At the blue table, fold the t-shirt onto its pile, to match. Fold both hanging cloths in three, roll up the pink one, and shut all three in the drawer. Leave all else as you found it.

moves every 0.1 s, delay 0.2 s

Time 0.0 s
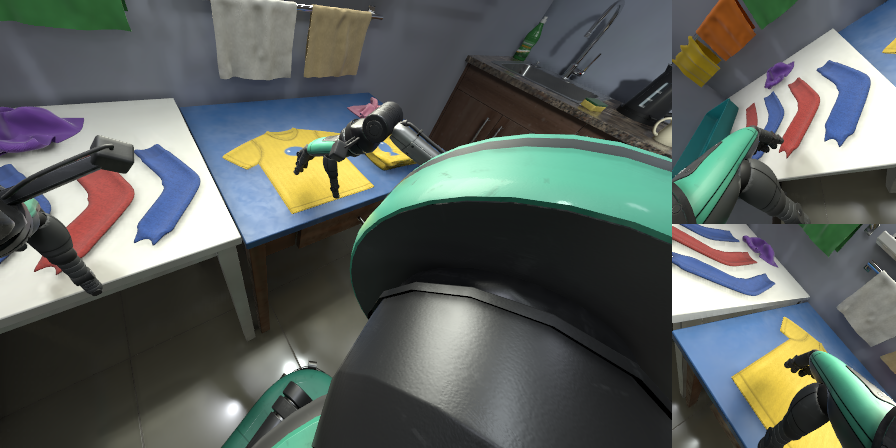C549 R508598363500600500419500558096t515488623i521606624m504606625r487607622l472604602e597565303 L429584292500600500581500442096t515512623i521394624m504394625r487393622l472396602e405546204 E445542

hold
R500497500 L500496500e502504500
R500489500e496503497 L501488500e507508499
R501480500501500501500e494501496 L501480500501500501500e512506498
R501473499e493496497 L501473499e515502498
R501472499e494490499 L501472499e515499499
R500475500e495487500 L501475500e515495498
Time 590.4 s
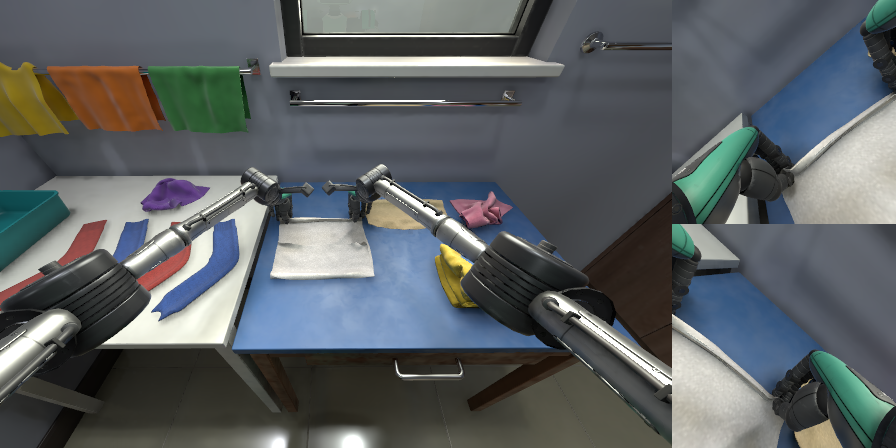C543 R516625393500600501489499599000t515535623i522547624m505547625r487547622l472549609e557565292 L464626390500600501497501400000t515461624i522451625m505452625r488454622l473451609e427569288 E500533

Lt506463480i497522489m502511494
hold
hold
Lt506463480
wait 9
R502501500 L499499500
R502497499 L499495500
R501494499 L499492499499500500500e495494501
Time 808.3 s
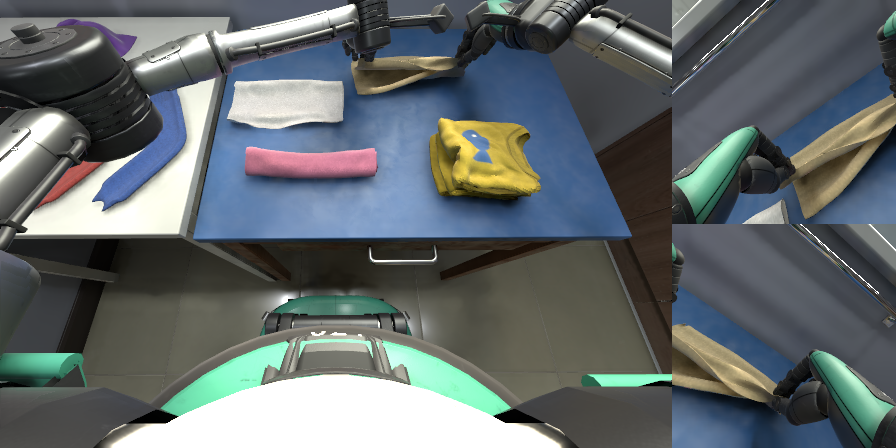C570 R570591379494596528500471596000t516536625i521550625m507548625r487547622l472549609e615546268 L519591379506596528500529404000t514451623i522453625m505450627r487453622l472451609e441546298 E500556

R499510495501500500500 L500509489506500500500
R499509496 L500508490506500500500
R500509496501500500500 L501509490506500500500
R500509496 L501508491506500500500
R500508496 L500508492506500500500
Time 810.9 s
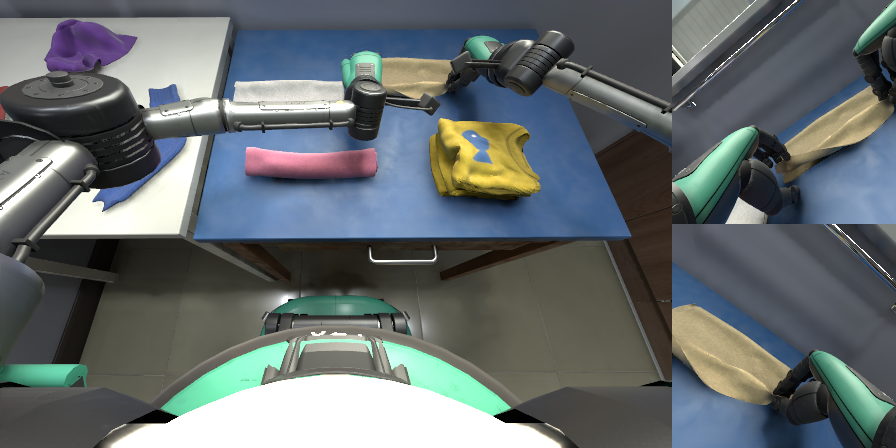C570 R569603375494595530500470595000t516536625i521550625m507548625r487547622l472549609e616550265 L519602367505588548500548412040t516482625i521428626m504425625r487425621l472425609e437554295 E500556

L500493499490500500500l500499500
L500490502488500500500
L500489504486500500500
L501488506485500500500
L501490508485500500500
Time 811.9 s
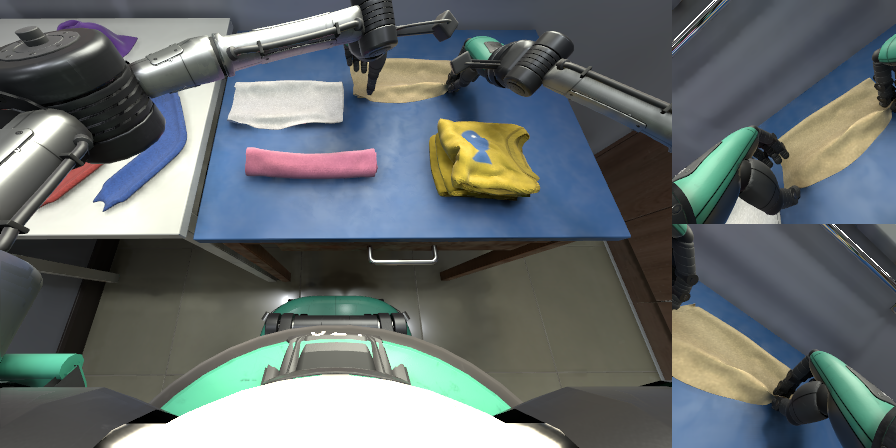C569 R569603375494595530500469595000t516536625i521550625m507548625r487547622l472549609e616550265 L520596370505599513500513401040t516481625i521426625m504426626r487425621l472423609e442547298 E500556

L501502517496500500500
L501502512
hold
hold
hold
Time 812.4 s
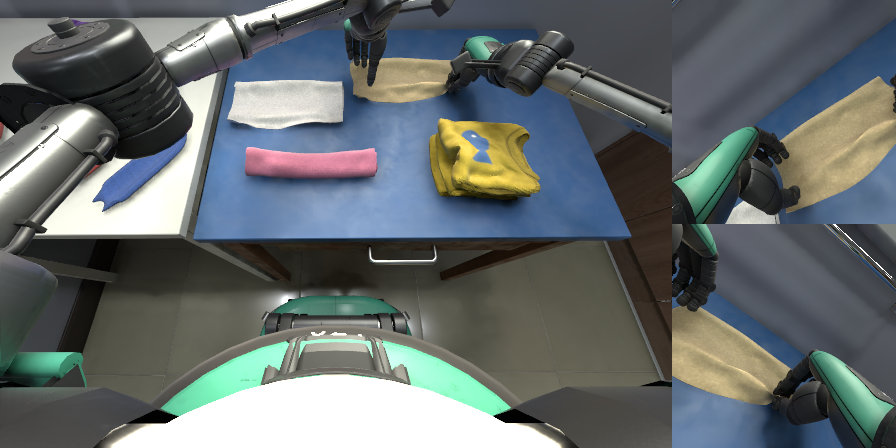C570 R569603375494595530500470595000t516536625i521550625m507548625r487547622l472549609e616550265 L520597377505600502500502400040t516481625i521426625m504426626r487425621l472423609e450545299 E500556

L501506500
L502512501
L502514501
L501512500
L501510500
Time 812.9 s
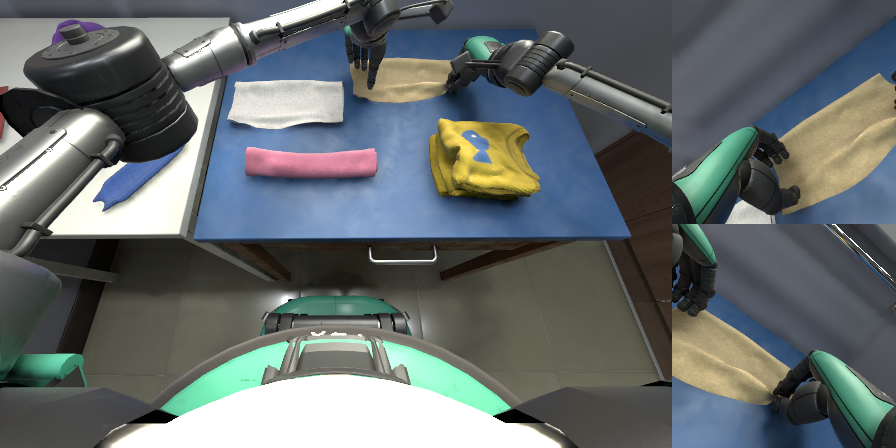C570 R569603375494595530500470595000t516536625i521550625m507548625r487547621l472549609e616550265 L521600378505600503500503400040t516481625i521426625m504426626r487425621l472423609e451546298 E500556

L500508500
L500506500
L500506500
L500504500
L500504499
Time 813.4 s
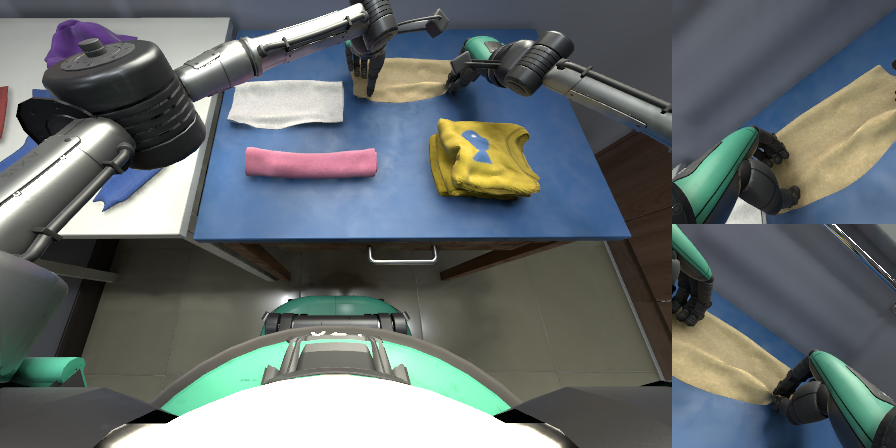C570 R569603375494595530500470595000t516536625i521550625m507548625r487547622l472549609e616550265 L521605378505600503500503400040t516481625i521426625m504426626r487425621l472423609e452549298 E500556

Lt499499500
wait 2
Lt500495500i500505500m500505500r500504500l500506500
hold
Lt500495500m500505500r500504500l500505500
Lt500495500i500504500m500505500r500504500l500505500
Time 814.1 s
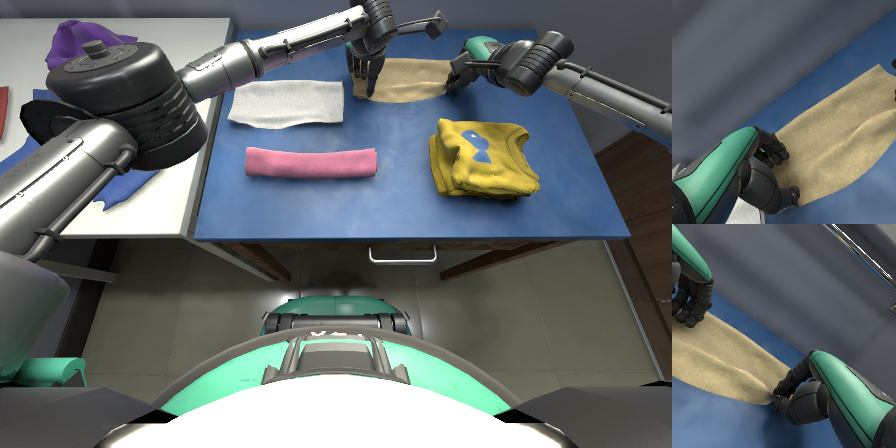C569 R569603375494595530500469595000t516536625i521550625m507548625r487547622l472549609e616550265 L521605378505600503500503400036t515480625i521428625m504428625r487427621l472427609e453549298 E500556

Lt500495500i500504500m500505500r500504500l500505500
R500500500 L499504500501500500500t500494500i500504500m500505500r500504500l500505500
Lt500494500i500505500m500505500r500504500l500505500
L499504500501500500500t500493500i500505500m500505500r500504500l500505500
L499505500501500500500t500493500i500505500m500506500r500504500l500505500
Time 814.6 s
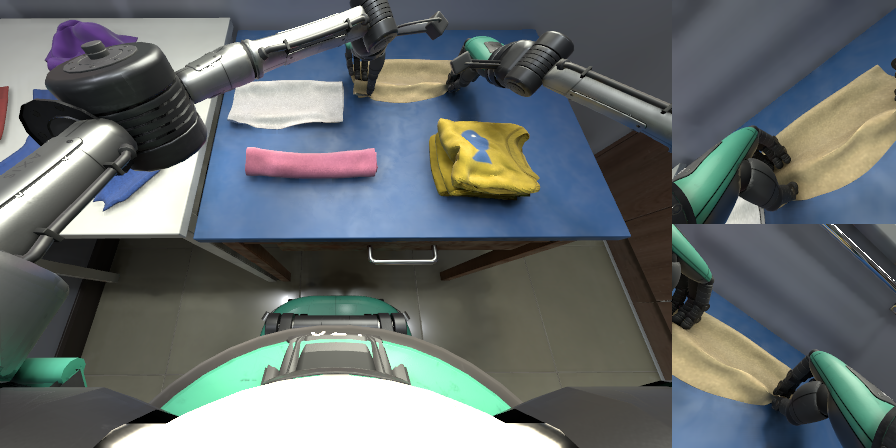C569 R569603375494595531500469595000t516536625i521550625m507548625r487547622l472549609e616550265 L521605378505600503500503400025t515475625i521435625m504435626r487434621l472434609e452549298 E500556

L499505500502500500500t500493499i500505500m500506499r500504500l501505500
Lt501492499i500505500m500506499r500504500l501505500
Li500505500m500506500r500504500l500505500
L499505501501499500500t500499500i500506500r500504500l500505500
L499505500502499500500i500507499m500506499r500504500l500505500
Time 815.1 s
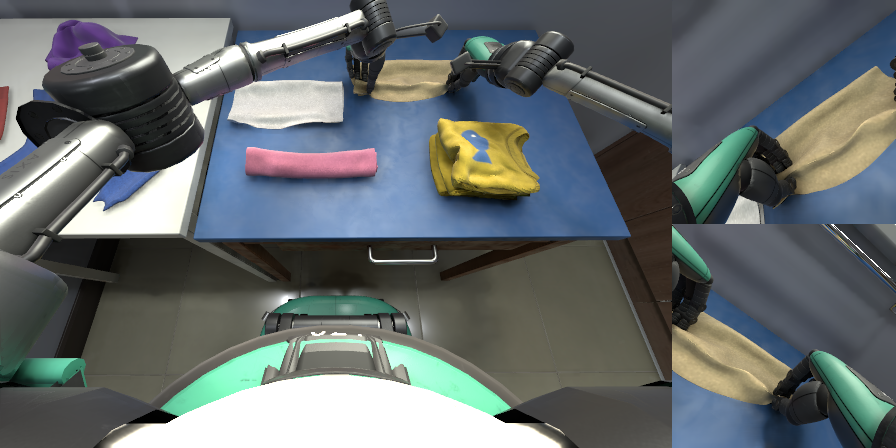C569 R569603375494595531500469595000t516536625i521550625m507548625r487547622l472549609e616550265 L521605378506600505500505400012t515469625i521442626m504442625r487440621l473443609e451549298 E500556

Lt500498499i500508499m500507499r500504500l500505500
L499505499501500501500i500508499m500507499r500505500l500505500
Lt501490498i500506498m501504498r500506500l500503500
Lt502475492i499512495m501507496r500507500
L500505499501500500500t504463484i498517491m501510494
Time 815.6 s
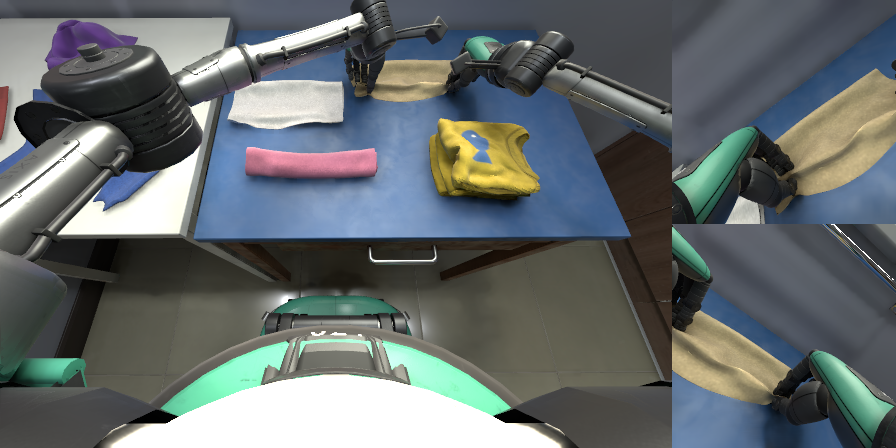C569 R569603375494595530500469595000t516536625i521550625m507548625r487547622l472549609e616550265 L521605378505600508500508400008t515471625i521448626m503447627r487447621l472450609e451550298 E500556

L499504500t504461481i498518490m501512494
Li498519490
hold
hold
L500504500i498522489r501501500
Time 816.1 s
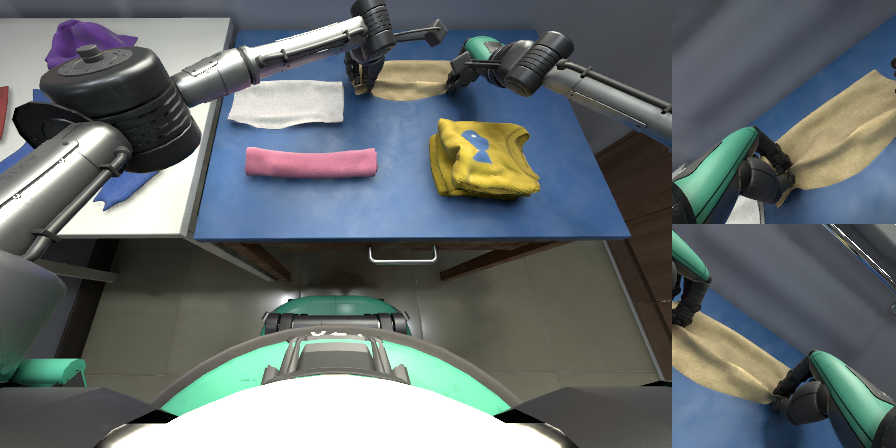C569 R569603375494595531500469595000t516536625i521550625m507548625r487547622l472549609e616550265 L521605378505599509500509400000t516463624i521448626m506447626r487452622l472451609e450550298 E500556

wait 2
R500499501 L500501500501500500500
R500498502 L500497500502500500500
R500496502 L500494500503500500500
R500495502499500500500 L499491501503500500500e495494502
R501493501 L499490501503500500500
R500493502 L499489501504500500500
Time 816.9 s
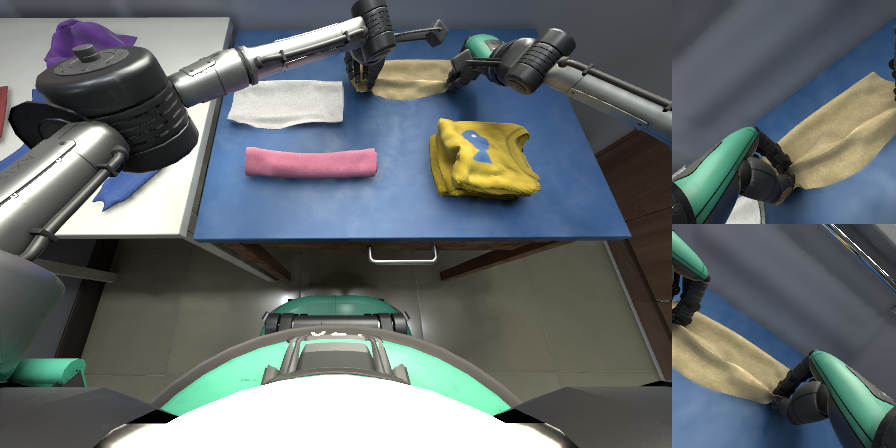C570 R569602375494595530500470595000t516536625i521550625m507548625r487547622l472549609e616550265 L521604378505599511500511401000t516462624i522448626m506447626r488452622l472451609e449550297 E500556

R500492502499500500500 L500489501504500500500
R500491503 L499488502504500500500
R501489504 L499488502504500500500
R501487504499500500500 L499488503505500500500
R501485504 L499488503505500500500
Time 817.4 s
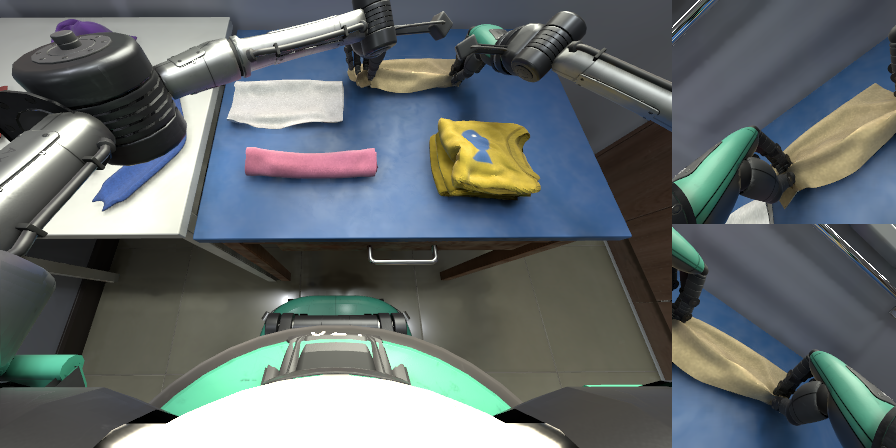C570 R569599376494596529500471596000t516536625i521550625m507548625r487547622l472549609e616549266 L521599379505598517500517401000t516462624i522448626m506447626r488452622l472451609e447547298 E500556

R500485505 L499488503505500500500
R500490503 L499492502
L499496501502500500500
L500499500
hold
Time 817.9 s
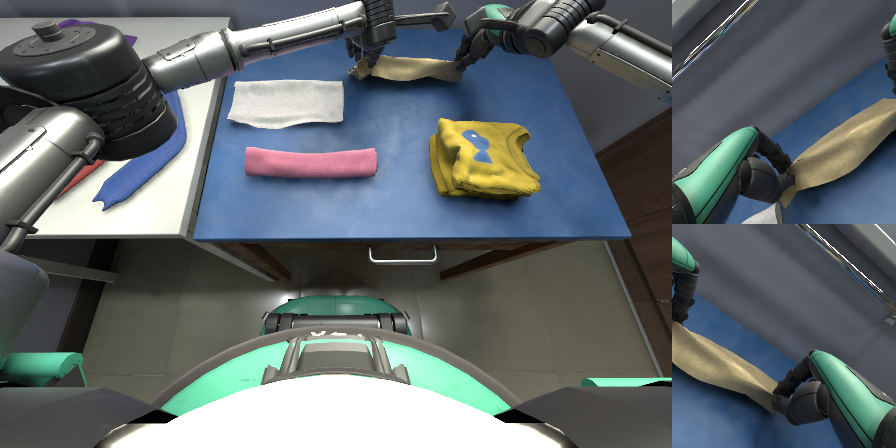C570 R570592378494596528500472596000t516536625i521550625m507548625r487547622l472549609e615547268 L520593381505597525500525403000t516462624i522448626m506447626r488452622l472451609e445546299 E500556

hold
hold
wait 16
R500498500e500495502 L499498500
R499491501 L499492501
R499482501 L498484502501500500500
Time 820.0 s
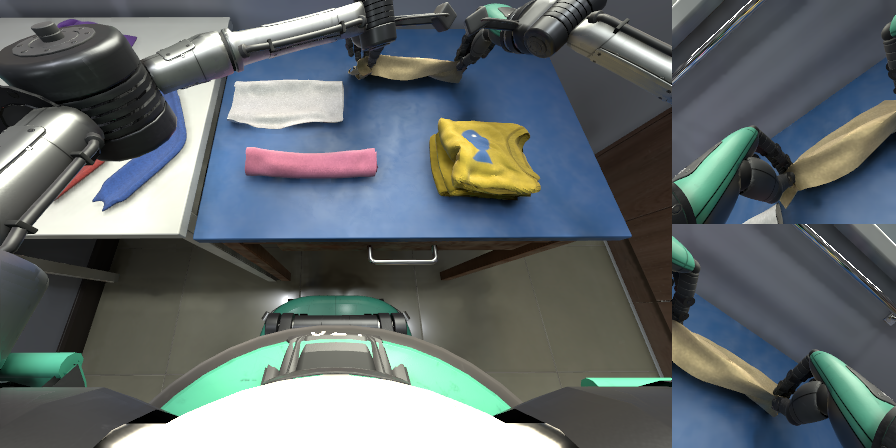C570 R570592378494596528500472596000t516536625i521550625m507548625r487547622l472549609e615547268 L520593381505596526500526403000t516462624i522448626m506447626r488452622l472451609e445546298 E500556

R496479501 L496480502
R495479501 L494481501501500500500e492489502
R493481501 L492483501501500500500
R492483501501500500500 L491485502501500500500
R490486501 L490488502501500500500
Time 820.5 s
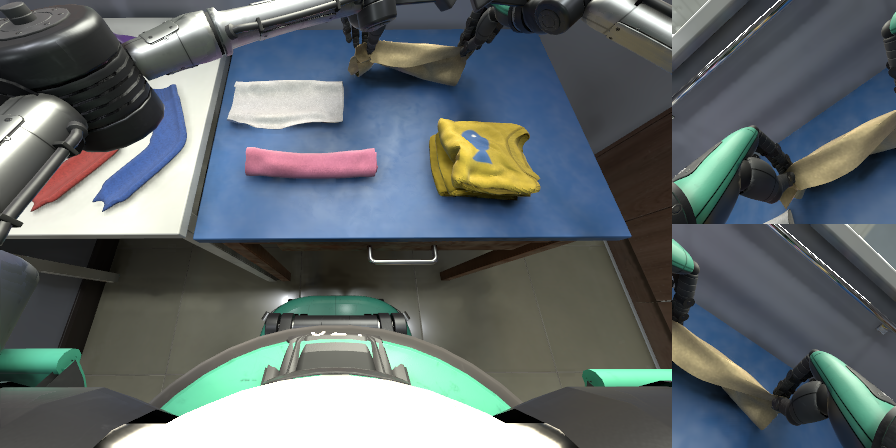C570 R568584379494596528500472596000t516536625i521550625m507548625r487547622l472549609e615544269 L519585382505596527500527404000t516462624i522448626m506447626r488452622l472451609e443543299 E500556

R490489500 L489490500502500500500
R487492500501500500500 L486493500
R484494499 L483495500m499513493
R479496499501500500500 L478496500501500500500
R474495500 L474497499
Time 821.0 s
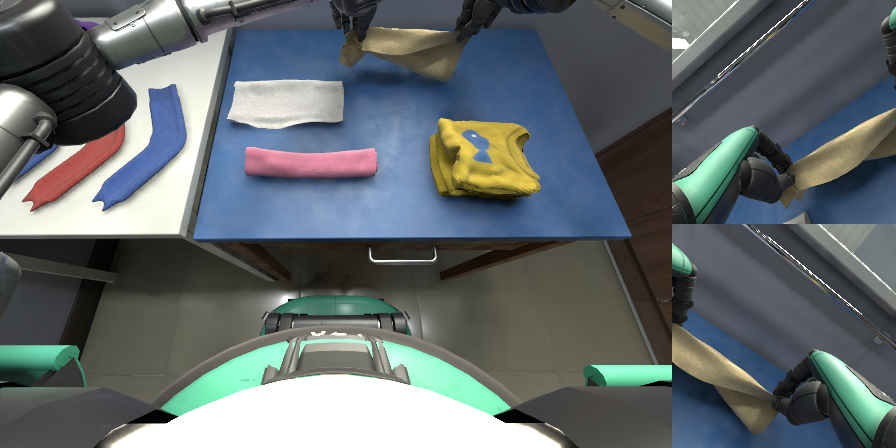C570 R563578379494595529500471596000t516536625i521550625m507548625r487547622l472549609e614543271 L514580382505595530500530404000t516462624i522448626m506447626r488452622l472451609e438541299 E500556

R469496499501500500500 L470497499501500500500t504465481i497523489
R467496499502500500500 L467498500501500500500e471497493
R465497499e485502515 L464498500501500500500e469496491
R464497499501500499500e483501516 L463498500501500500500e469497489
R463497499501500499500e481502516 L463498499501500500500t504464481
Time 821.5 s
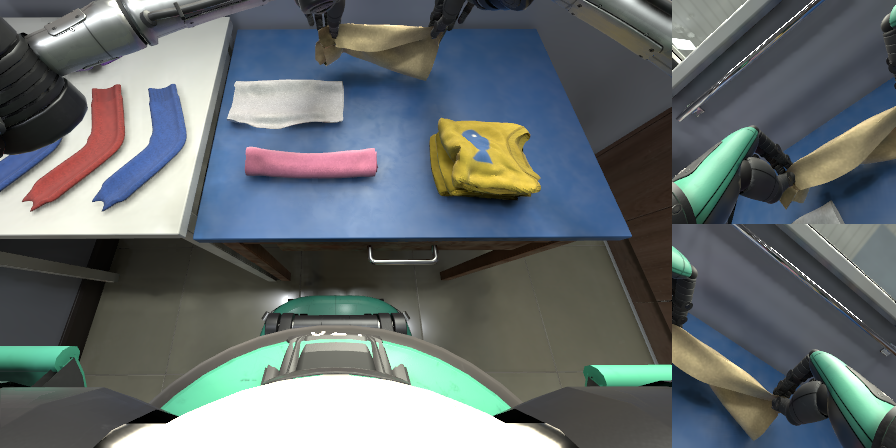C570 R548576379494595532500468595000t516536625i521550625m507548625r487547622l472549609e609545276 L498578382505595532500532405000t516462624i522448626m504447626r488452622l472451609e426540297 E500556

R463498498502500500500e481504515 L463499499501500500500
R466499499 L466499500501500500500
R468499499 L468499500501500500500
R471499499501500500500 L470499500
R472500498502500500500 L471500499501500500500
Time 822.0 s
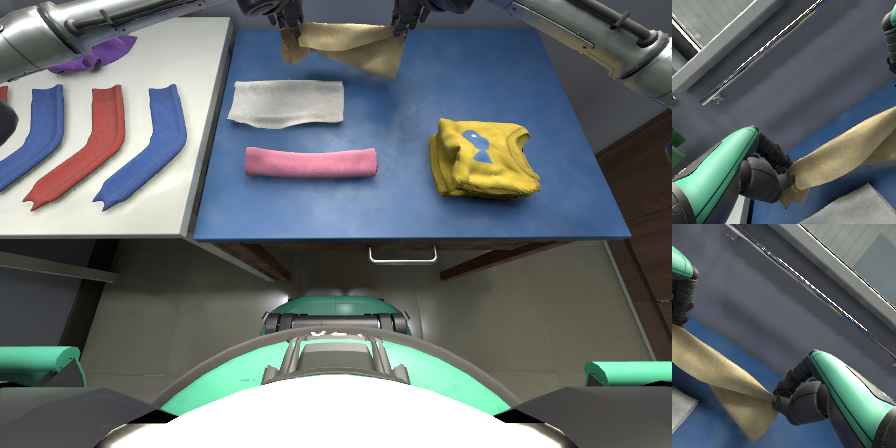C570 R530576379495594534500466594000t516536625i521550625m507548625r487547621l472549609e600546284 L480578382505594534500534406000t516462624i522448626m504447626r488452622l472451609e411540291 E500556

R473501498 L473501498
R473501498 L473502498501500500500
R474501498501500500500e483500509 L474502499501500500500e484496488
R475502498 L474502498
R476502498501500500500 L475502498501500500500
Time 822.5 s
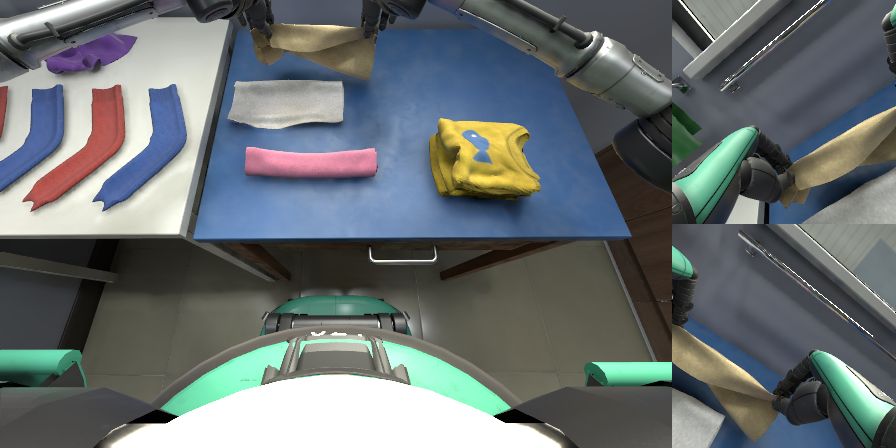C570 R516576378495593535500465594000t516536625i521550625m507548625r487547622l472549609e590548290 L466578382505593535500536407000t516462624i522448626m504447626r488452622l472451609e401540284 E500556

R475503497501500500500 L475503497501500500500
R475503497 L475504498
R478504498501500500500 L477503498501500500500
R486502499 L486502498
R495501499
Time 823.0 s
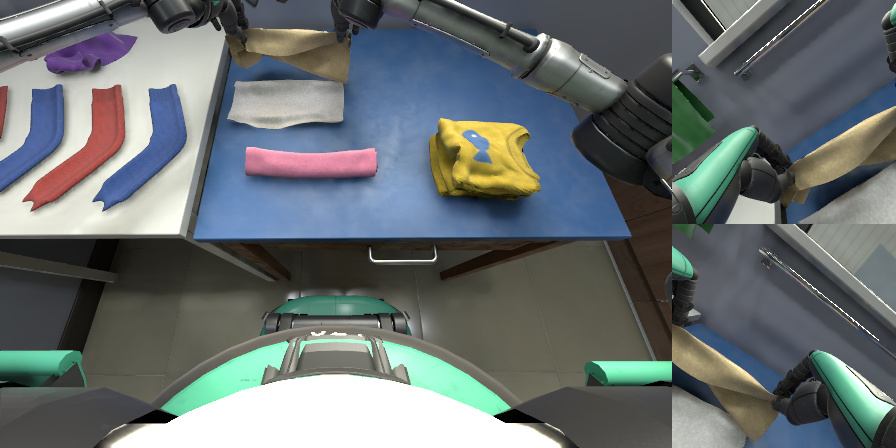C570 R503577377495593537500463593000t516536625i521550625m507548626r487547622l472549609e581549293 L453580381505593537500537407000t516462624i522448626m504447626r488452622l472451609e394539277 E500556

L500499500
hold
hold
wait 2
R500499499
hold
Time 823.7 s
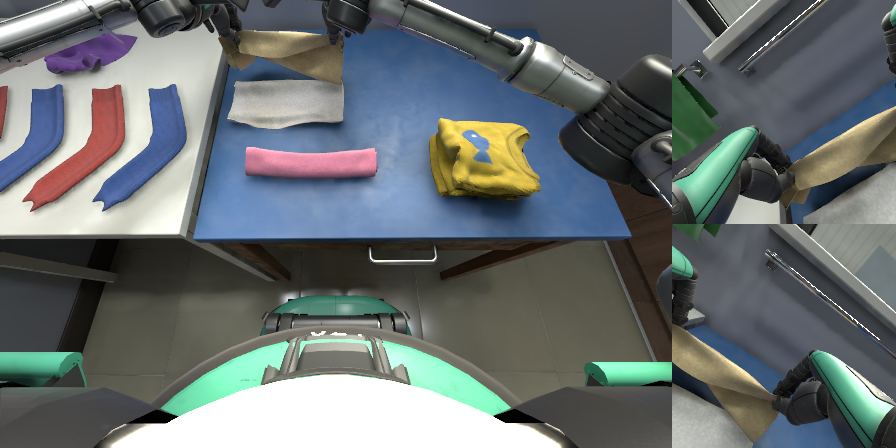C570 R501578377495593537500463593000t516536625i521550625m507548626r487547622l472549609e578550294 L451580381505593537500537407000t516462624i522448626m504447626r488452622l472451609e392540275 E500556

hold
R500499500
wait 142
R500499510 L500500506
R500499519e491494504 L500501512
R500500521 L501502514
R499501516 L501502511
R499501511 L500503506
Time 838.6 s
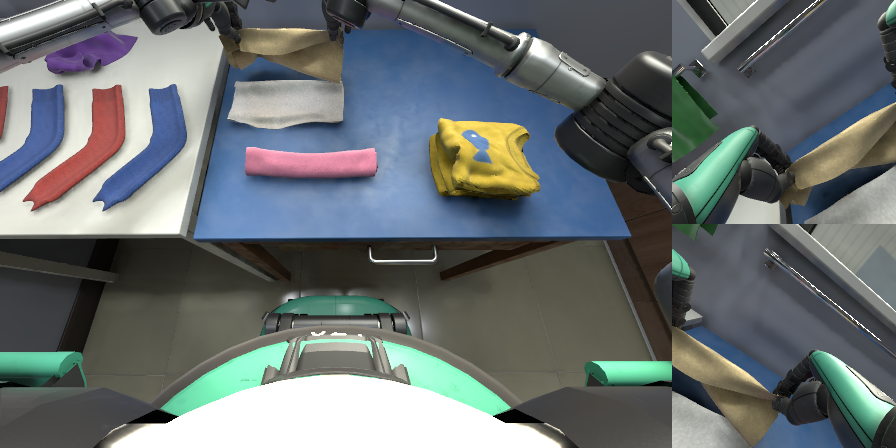C569 R501578380495593537500463593000t516536625i521550626m507548626r487547621l472549609e576549295 L451580382505593537500537407000t516462624i522448626m504447626r488452622l472451609e393540277 E500556

R499499506 L500503503
R500502500 L500506499
R500505495 L500509496
R501509490 L500512492
R500511487 L500513490
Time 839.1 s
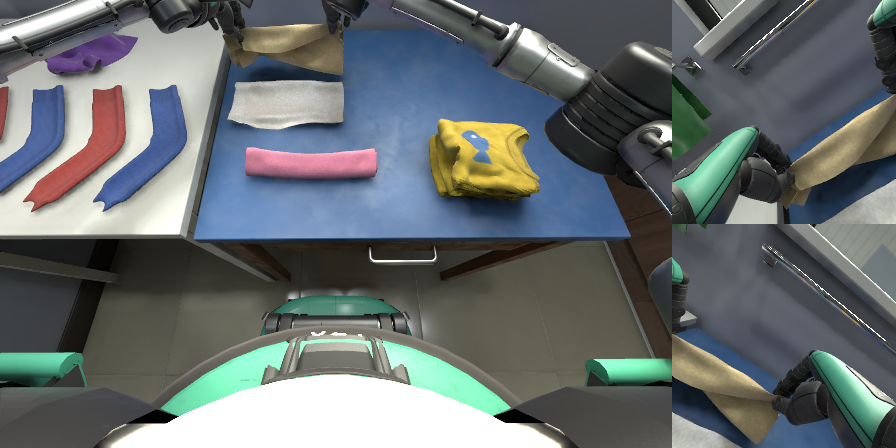C569 R500578386495593537500463593000t516536625i521550626m507548626r487547621l472549609e573549296 L451583386505593537500537407000t516462624i522448626m504447626r488452622l472451609e395541279 E500556

R500511486 L500512489
R500510486 L500510489
R501510485 L500509488e495500495
R500511485 L500509488
R500510484e507504497 L500509487
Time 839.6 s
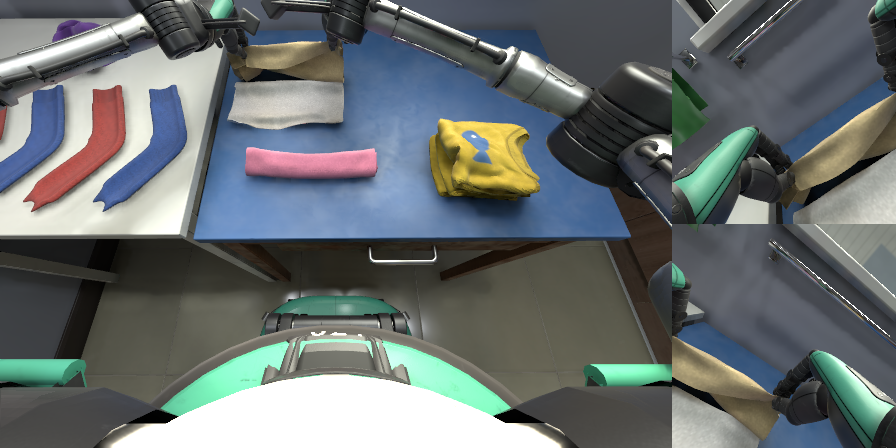C569 R500583381495593537500462593000t516536625i521550626m507548626r487547621l472549609e576552294 L451588382505593537500538407000t516462624i522448626m504447626r488452622l472451609e393544276 E500556

R500511483e507503496 L500509486
R500510482 L500508485
R500510482 L500507486
R501507488 L500504491
hold
